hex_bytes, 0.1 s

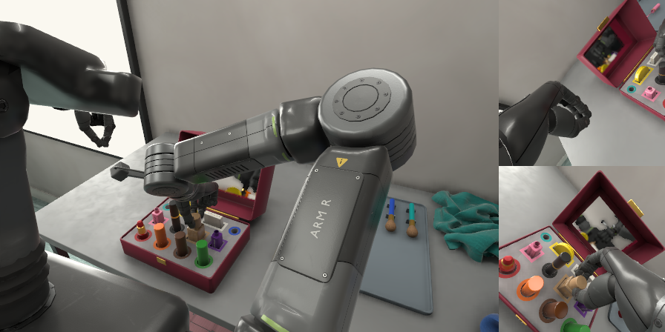R -122 456 510, 1 100 0, 20 -1 98, 19, tips 15 31 124, 23 65 125, 6 65 125, -10 43 56, -22 42 51. L -354 336 648, 0 100 -1, -72 0 -69, 0, tips 15 -41 124, 24 -50 125, 6 -49 125, -10 -41 60, -22 -40 55. Base. Camera 559, 0 53 85, 100 0 0

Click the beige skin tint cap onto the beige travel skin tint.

800800800800800800F4F800800800800800800800800800800800800800800800800800800800800800FF7800800800800800800800800800800800800800800800800800800
